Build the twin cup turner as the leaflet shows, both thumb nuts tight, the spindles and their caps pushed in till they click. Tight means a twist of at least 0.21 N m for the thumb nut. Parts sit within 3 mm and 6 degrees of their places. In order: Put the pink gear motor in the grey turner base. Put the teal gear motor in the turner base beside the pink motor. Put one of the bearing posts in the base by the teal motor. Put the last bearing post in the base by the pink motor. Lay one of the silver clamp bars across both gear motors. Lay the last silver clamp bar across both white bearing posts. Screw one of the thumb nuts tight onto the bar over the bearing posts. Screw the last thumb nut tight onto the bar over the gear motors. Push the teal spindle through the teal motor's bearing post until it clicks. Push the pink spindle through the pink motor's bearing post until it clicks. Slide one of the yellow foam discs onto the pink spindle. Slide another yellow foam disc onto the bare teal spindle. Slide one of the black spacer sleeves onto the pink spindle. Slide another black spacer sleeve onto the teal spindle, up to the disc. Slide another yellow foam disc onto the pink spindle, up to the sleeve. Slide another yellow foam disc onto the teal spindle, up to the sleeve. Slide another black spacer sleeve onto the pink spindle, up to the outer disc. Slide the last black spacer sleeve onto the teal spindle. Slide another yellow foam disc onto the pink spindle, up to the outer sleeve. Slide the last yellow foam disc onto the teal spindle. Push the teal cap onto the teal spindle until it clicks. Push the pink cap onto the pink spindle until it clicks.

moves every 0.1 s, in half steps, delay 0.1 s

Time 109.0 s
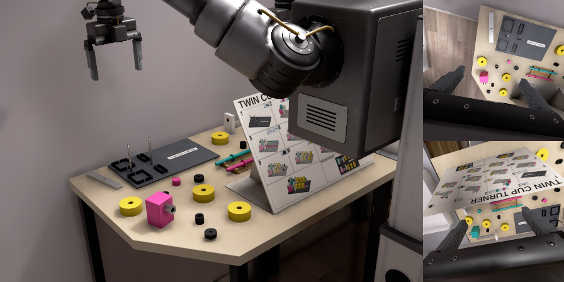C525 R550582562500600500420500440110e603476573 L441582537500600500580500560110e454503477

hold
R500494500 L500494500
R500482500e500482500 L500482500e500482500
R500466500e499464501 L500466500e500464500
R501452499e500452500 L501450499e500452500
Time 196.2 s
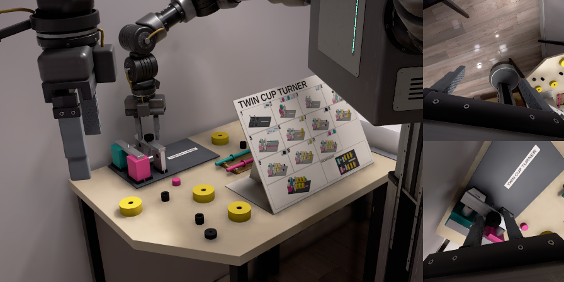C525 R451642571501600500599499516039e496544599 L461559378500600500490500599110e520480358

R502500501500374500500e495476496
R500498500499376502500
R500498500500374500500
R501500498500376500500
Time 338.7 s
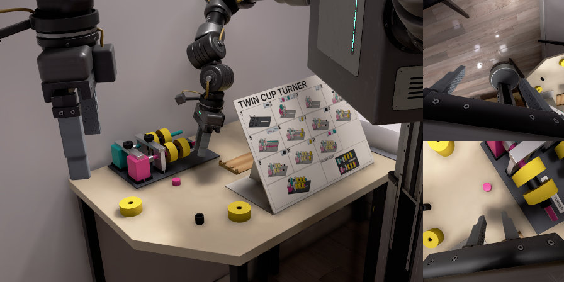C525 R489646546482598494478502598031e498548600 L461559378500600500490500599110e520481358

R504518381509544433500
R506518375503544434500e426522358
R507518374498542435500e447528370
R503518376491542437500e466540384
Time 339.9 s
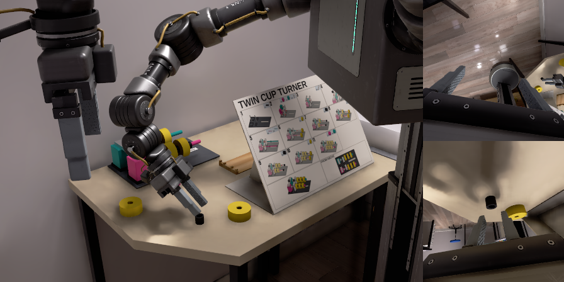C525 R490656495561575474539500592031e480565550 L462559378500600500490500599110e520481358

hold
R500500500
R500506500500500500512
R502516501
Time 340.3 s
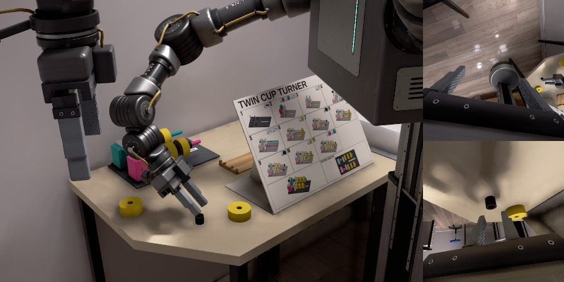C525 R490656495561575474539500592031e480565550 L461559378500600500490500599110e520481358

R503526500
R501530498
R500528500
R502524501
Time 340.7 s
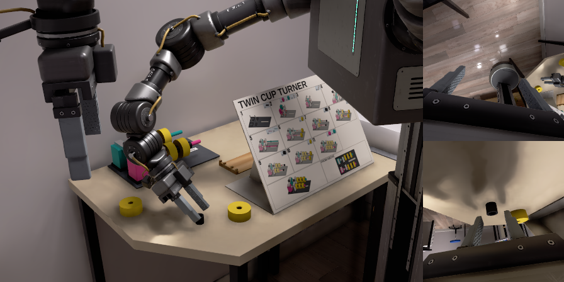C525 R490661495562574474539500592043e481569547 L461559378500600500490500599110e520481358

R500516500
R500508500
hold
hold
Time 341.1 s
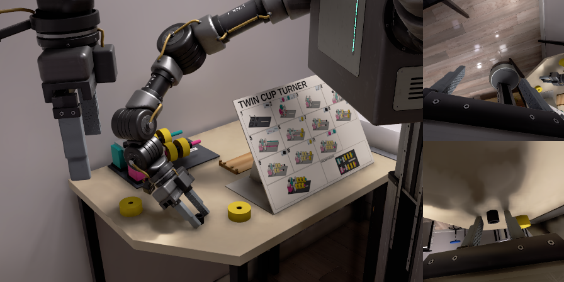C525 R490664495561574474539500592043e482570546 L461559378500600500490500599110e520481358

hold
R500500500500500500460
R500500500500500500460
R500500500500500500460
R500500500500500500469
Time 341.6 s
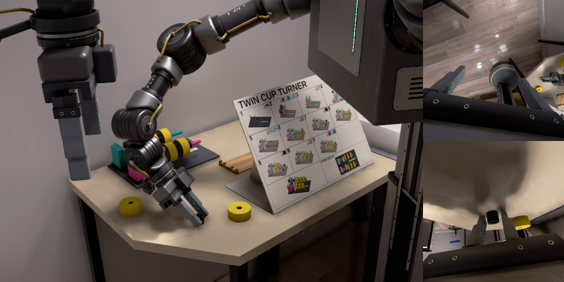C525 R490664495561574474539500592021e482570546 L461559378500600500490500599110e520481358

hold
hold
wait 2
R502482507500496503500
R502464520504492508500
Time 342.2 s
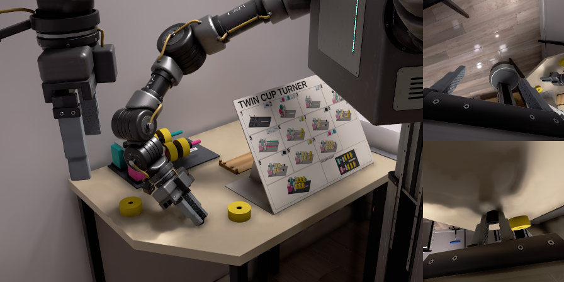C525 R491663495561575475538500592020e481569547 L461559378500600500490500599110e520481358

R502452555511480519500
R507452595515468530500
R507456625518460539500
R505464636518456545500
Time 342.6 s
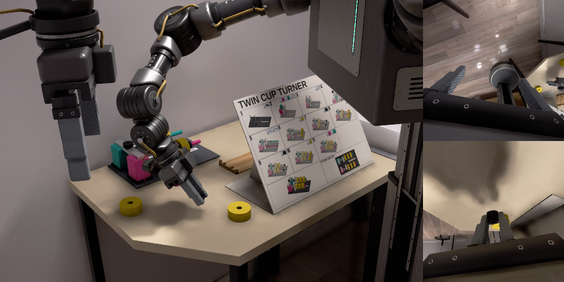C525 R491654511549587492520497598020e480557562 L461559378500600500490500599110e520481358

R501470638517456549500e512432588
R500472640515454550500e521438590
R497476637510456549500e537452602
R495480633506458551500e555466614
